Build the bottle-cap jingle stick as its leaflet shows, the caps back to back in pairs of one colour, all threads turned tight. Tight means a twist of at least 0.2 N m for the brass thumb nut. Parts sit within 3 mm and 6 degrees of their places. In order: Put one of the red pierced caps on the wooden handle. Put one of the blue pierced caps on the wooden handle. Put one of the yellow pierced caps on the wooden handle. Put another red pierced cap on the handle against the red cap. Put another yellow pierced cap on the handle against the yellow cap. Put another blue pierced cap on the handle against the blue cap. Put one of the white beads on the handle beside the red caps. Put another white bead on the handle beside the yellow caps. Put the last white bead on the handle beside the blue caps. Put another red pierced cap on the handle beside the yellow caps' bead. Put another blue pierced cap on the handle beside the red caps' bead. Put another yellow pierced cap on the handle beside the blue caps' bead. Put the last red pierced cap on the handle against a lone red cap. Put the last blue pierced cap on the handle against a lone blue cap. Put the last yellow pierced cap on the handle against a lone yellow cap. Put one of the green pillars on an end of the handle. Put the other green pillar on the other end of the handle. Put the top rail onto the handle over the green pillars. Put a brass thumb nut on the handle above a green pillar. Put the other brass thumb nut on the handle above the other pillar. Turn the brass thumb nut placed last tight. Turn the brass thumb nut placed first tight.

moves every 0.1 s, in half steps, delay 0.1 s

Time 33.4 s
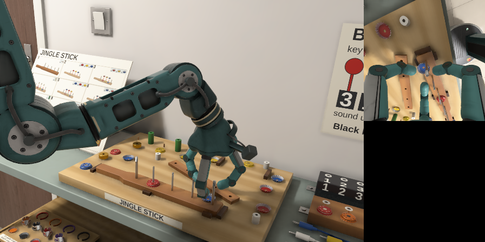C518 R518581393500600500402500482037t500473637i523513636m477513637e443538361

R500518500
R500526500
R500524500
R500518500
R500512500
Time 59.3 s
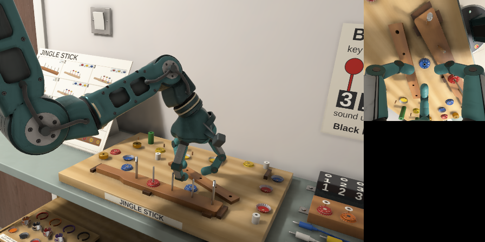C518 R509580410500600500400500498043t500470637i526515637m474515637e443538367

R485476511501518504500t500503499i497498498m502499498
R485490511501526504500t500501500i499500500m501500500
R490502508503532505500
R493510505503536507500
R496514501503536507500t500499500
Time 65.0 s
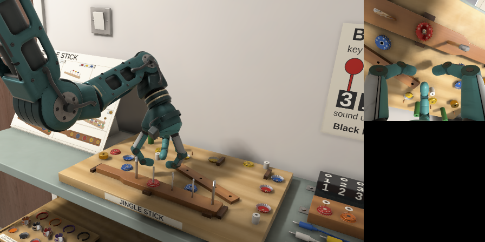C518 R493585425498600501422498563032t500474636i521512635m479512635e445534379

R562496443509522514500t500500501i502501501m498501501
R565496440509522514500
R556498446510520512500m498501502
R543500458508516510500
R526506475505510505500
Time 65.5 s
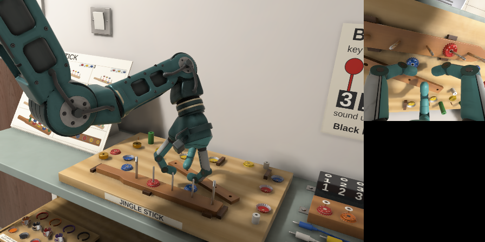C518 R507584411487599511436483575034t500475636i522513636m478513636e454533375

R511510488
R503508496500502500500
hold
R502502500
hold
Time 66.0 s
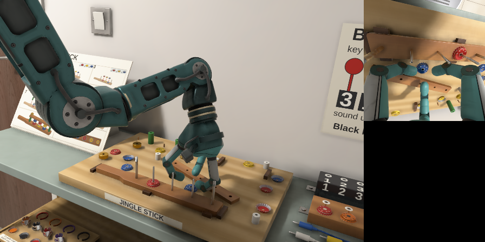C518 R510585408486598513439481577034t500475636i522513636m478513637e455533374

R500500500
hold
hold
R500508500500500498500
R500516500501500496500
R498518500
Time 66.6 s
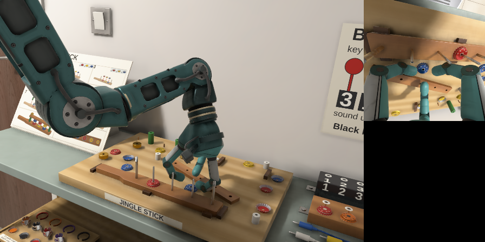C518 R510587408487598514439481577034t500475636i522513636m478513637e455533373

R500516500
R500512500
R500506500
R498502502
R497502504500500498500
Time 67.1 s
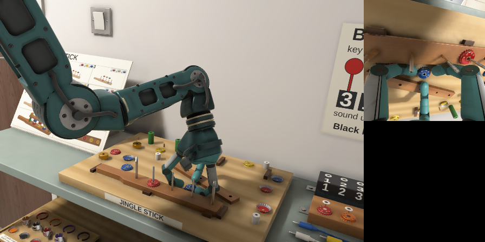C518 R510590408488598514439482577034t500475636i522513636m478513637e454533373

R493500507499500496500
R490500510497500495500
R485502513497502495500
R483502515497504493500
R480502518497508495500
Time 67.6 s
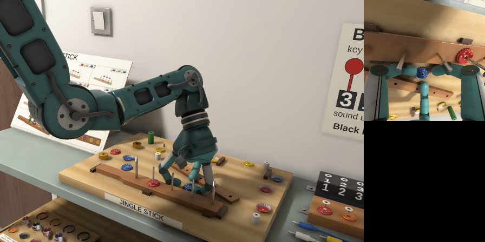C518 R508590411492599512439485578034t500475636i522513636m478513637e451534374

R476502520496508497500i500500501
R475500522496502497500
R475500522496494497500
R477502524496484499500
R477502522496478499500
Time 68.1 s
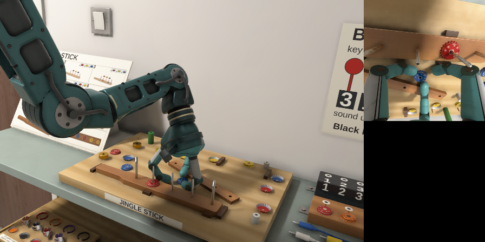C518 R501590416495599509439490578034t500475636i522513637m478513637e449534376

R477500522495472497500
R478502520493470494500
R477502522493472493500
R475502522493478493500
R475500522495486495500
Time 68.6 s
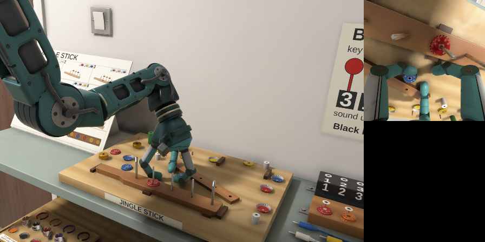C518 R495591422498600502421497561034t500475636i522513637m478513637e444535377

R478500520496494497500
R482500519
R485500515
hold
hold
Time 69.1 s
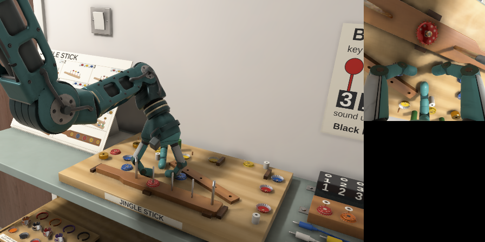C518 R490591426500600500418500558034t500475636i522513637m478513637e443534379

R502500498
R505500497
R503500496
hold
hold
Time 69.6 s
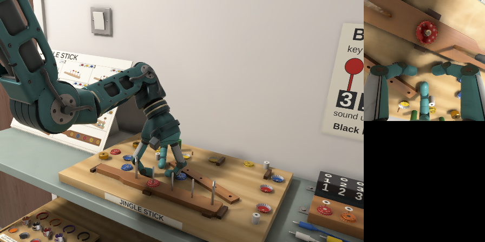C518 R491591426500600500419500558034t500475636i522513637m478513637e443534379

hold
R502486500t500494500i505503500m495503500
R506474499502504502500
R519474496507514506500
R532482492512524511500
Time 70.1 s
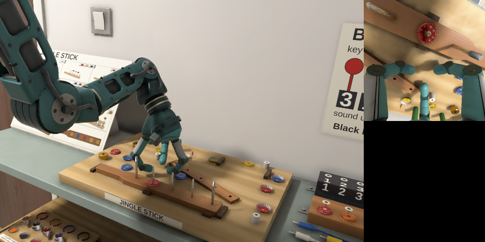C518 R492587425498600502421498561045t500469636i526515637m474515637e444534379

R538488491516530513500
R538490491515532515500
R538490491513530515500
R536494491514530513500
R528500493512524511500
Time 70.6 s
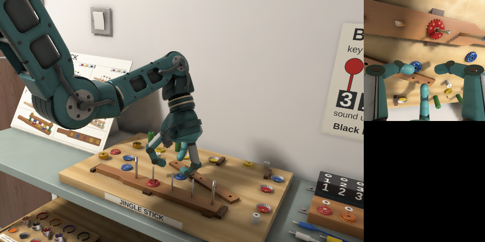C518 R502584424488598517442479579046t500469636i527516637m473516637e454531380

R517506495507516507500
R508506500504508503500
hold
R500502500
hold
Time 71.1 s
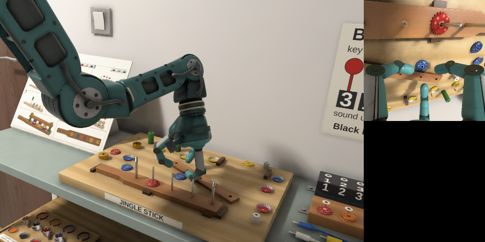C518 R505586423487597522449474582046t500469636i527516637m473516637e456531380

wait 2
R502508502
R503514505500502500500
R502516502
R500512500
R500508500
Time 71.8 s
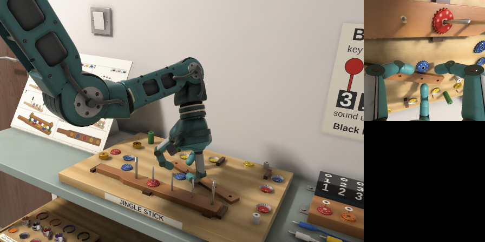C518 R505588424487597522450474583046t500469636i527516637m473516637e456530380

R500504500
R498502502
R495500505
R494500509
R491500513
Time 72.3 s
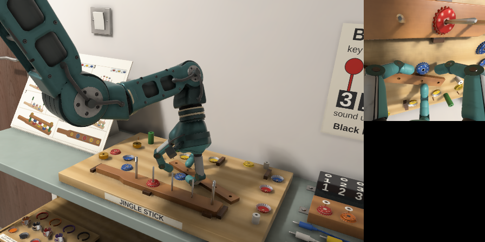C518 R504589424487597522450474583046t500469636i527516637m473516637e456530380

R486500518
R483500521
R483500523
R483500525
R483498525
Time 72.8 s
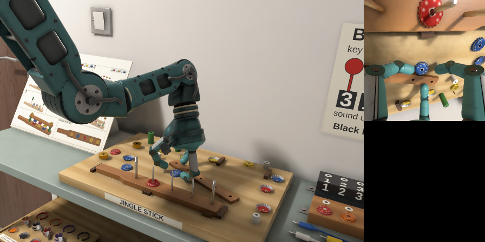C518 R501589429487597522450474583046t500469636i527516637m473516637e455530383

R481498525
R478500526
R479500524
R481500523
R482500521
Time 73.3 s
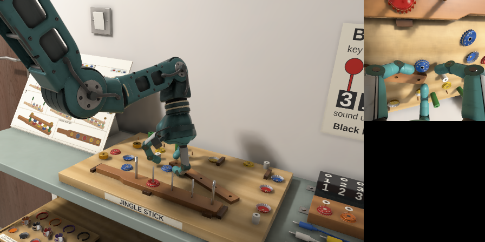C518 R495589436487597522450474583046t500469636i527516637m473516637e454529386

R482500519
R481500514
R482500509
R483500503
R490496500
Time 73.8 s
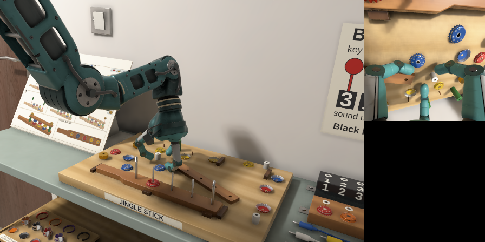C518 R491589440487597522450474583046t500469636i527516637m473516637e452529387

R494490499
R499482496498496500500
R502478492496490497500
R504482482493482493500
R503492474490472490500
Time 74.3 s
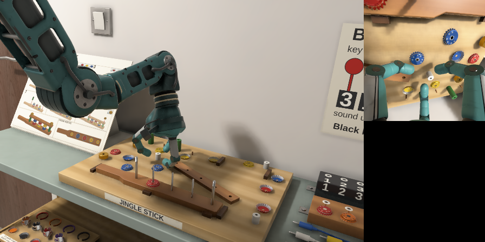C518 R490585439487597520446477581046t500469636i527516637m473516637e450530386

R504498470486468487500
R504498470486468487500
R504500470488468487500
R504500472488468487500
R503502476488472489500
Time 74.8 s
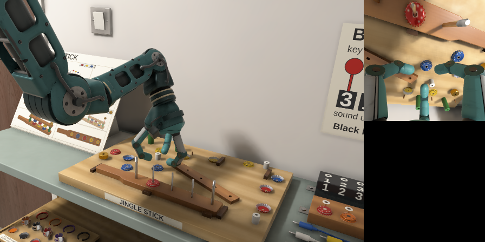C518 R491585430495600506423492563046t500469636i527516637m473516637e445533382

R504502480490478490500
R502500488495486493500
R499500494498494498500
hold
hold
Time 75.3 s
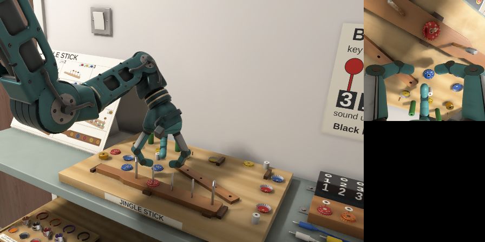C518 R492585427500600500415500552046t500469636i527516637m473516637e443534379

hold
R496502507500490500500t500504500i496498500m504498500
R493502513500478500500
R489504516500470500500
R489504516500466500500i498499499m502499499
R489508514500464500500t500504498i496497497m504498497
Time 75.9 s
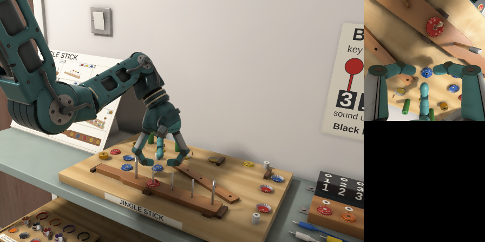C518 R490585429500600500407500537038t500472636i524514637m476514637e442535378

R492514511500464500500t500501500i499500500m501500500
R496520507502472500500
R500522502502482500500
R500520500
R500514500500498500500
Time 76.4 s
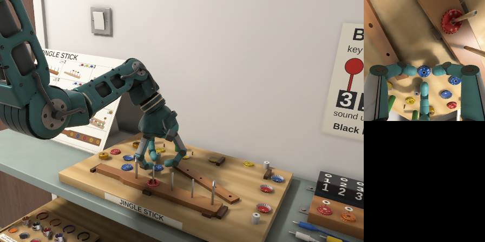C518 R489590431500600500401500513035t500474636i522513637m477513636e440536376

R500506500
hold
hold
Rt500504500i495497500m504498500
hold
Rt500504500m504498500
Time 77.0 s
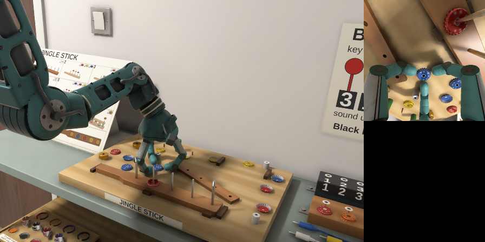C518 R489591431500600500401500513032t500475636i521512637m479512636e440536376

Rt500503500i495497500m504497500
Rt500503500i495497500m504498500
Rt500500501m502499500
Rt500501498i496498497m504498497
Rt500504496i492496493m508495494
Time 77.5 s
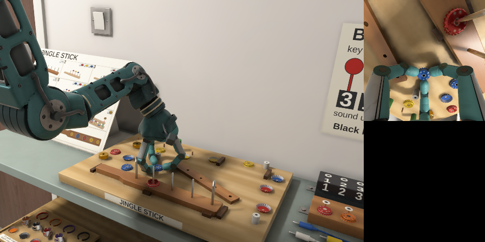C518 R489591431500600500401500513025t500478637i517510638m482511637e440536376

Rt500506495i491495492m509494493
Ri492495494
Rt500507497i492495495m509495495
R500502500
hold
R500500500
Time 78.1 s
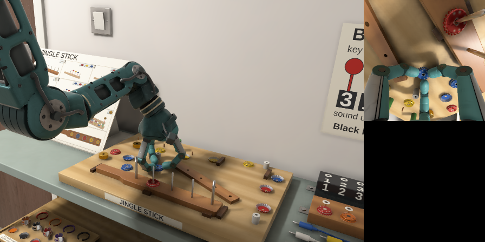C518 R489590431500600500401500513021t500479635i515508635m484509635e440536376

hold
R500498500
hold
R500496500
R500496500
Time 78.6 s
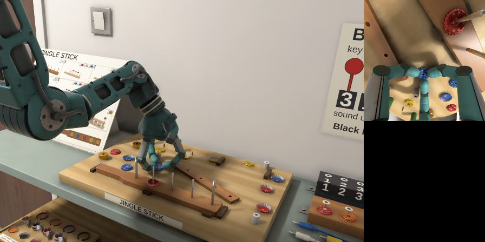C518 R489590431500600500401500513020t500479636i514508635m484509635e440536376

R500494500
R500494500
hold
hold
Rt500506496i493495496m507494495
Ri494495496m507494495
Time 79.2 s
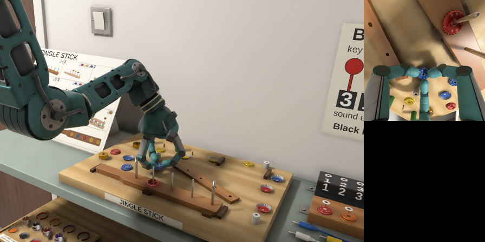C518 R489589431500600500401500513020t500479636i514508635m484509635e440536376

Ri494495496m507494495
Ri494495496m507494495
Ri494495496m507494495
Ri494495496m507494495
Ri494495496m507494495
Ri494495496m507494495
Ri494495496m507494495
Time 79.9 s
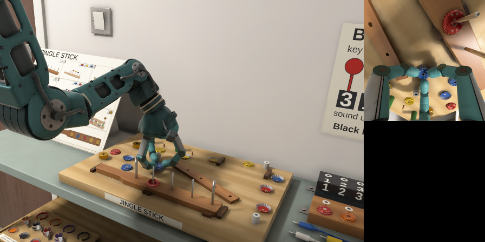C518 R489589431500600500401500513020t500479635i514508636m484509635e440536376

Ri494495495m507494495
Ri494494495m507494495
Ri494494496m507494495
Ri494494496m507493495
Ri494494496m507493495
Ri494494495m507493494
Ri494494495m507493494
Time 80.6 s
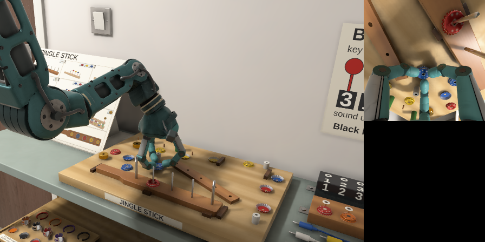C518 R489589431500600500401500513020t500480635i514508636m484509636e440536376

Ri494494495m507493494
Ri494494495m506493494
Ri494494495m506493494
Ri494494495m506493494
Ri494494495m506493495
Ri494494495m506493495
Ri494494495m506493495
Ri494494495m506493495
Ri494494495m506493495
Ri494494495m506493495
Ri494494495m506493495
Ri495494495m506493495
Ri495494495m506493495
Ri495494495m506493495
Ri495494495m506493494
Ri495494495m506493494
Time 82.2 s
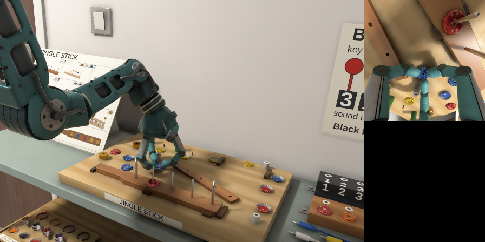C518 R489589431500600500401500513020t500480635i514508636m484509636e440536376

R500494498t500505497i496495497m505494496
R501484496t500504497i497495497m503494496
R509472487t500503497i498496498m503495497
R518462469i499496498m502495497
R531460449t500503498i499497499m502495498
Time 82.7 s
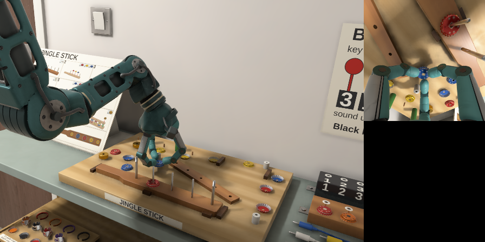C518 R490585429500600500401500513020t500479635i514508636m484509635e440536374

R538462432i500497499m501496498
R544466423i500497499m501496498
R546470422i500497499m501496498
R544474423t500505498i498496499m503495498
R541476431t500503499i499497499m502497499
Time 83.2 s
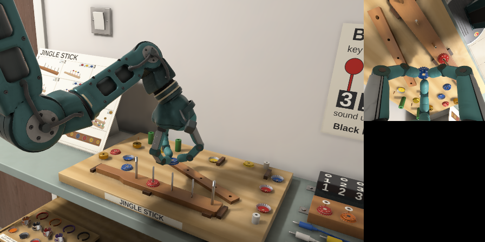C518 R501575411500600500401500513020t500480635i515508636m484509635e441538366

R534478442t500501501i497498499m503498500
R528482453t500500502i497498499m502499500
R518488469t500502503i497498502m502499503
Rt500503502m502499502
Rt500504501i497499502m502499502
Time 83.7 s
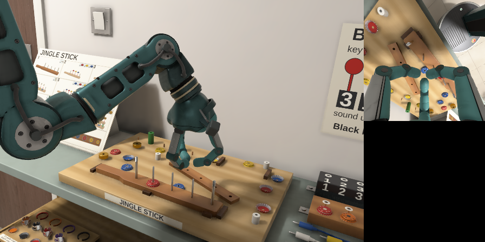C518 R508571398500600500401500513011t500484636i510506636m488507636e442538363

R500500500t500505500i496498500m504498500
Rt500505500i495497500m504497500
Rt500505500i495497500m505497500
Rt500499500i501501500m499500500
R499502504499506504500t500493500i509505499m493504499
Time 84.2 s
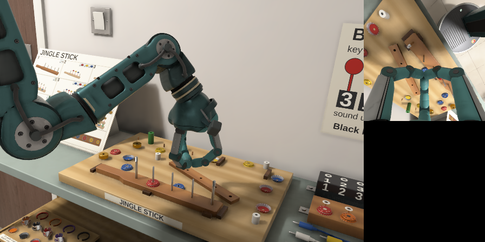C518 R508571398500600500401500513001t500490637i506504638m492505638e442538363

R496506509498512508500t500487501i513508499m488507499
R497508514498520512500t500484500i516510499m485509499
R497510514494528517500t500484501i515509500m486508500
R500508512494530519500t500490501i510506500
R498508512496530520500
